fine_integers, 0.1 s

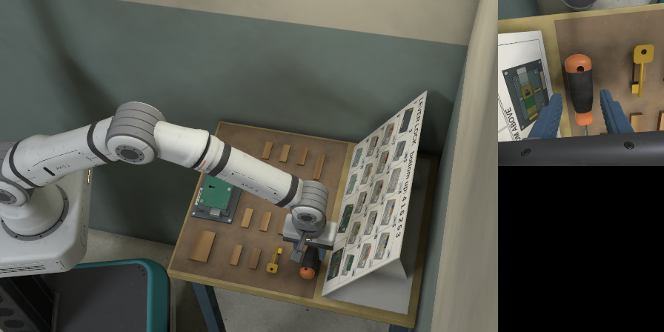R 706 -164 51, 0 0 -100, -95 31 0, 44. Base. Camera 645 -918 1544, -4 56 -83, 100 -6 -8
70639,-16426,5090,18383,-25459,-76,4417,0,0,0

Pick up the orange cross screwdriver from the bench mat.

70482,-16895,6850,18941,-26224,-1187,4669,0,0,2
